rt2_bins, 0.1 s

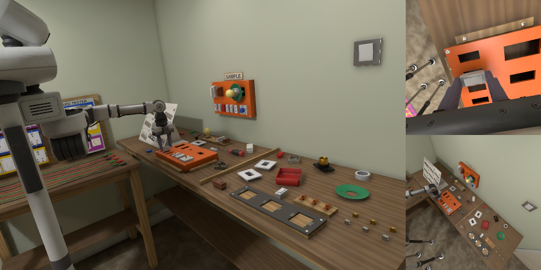R 718 259 76, 0 0 -100, 100 -4 0, 45. Base. Camera 132 -922 465, 56 78 -26, 79 -60 -13

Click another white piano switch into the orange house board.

0 128 128 126 128 128 128 179 128 128 128
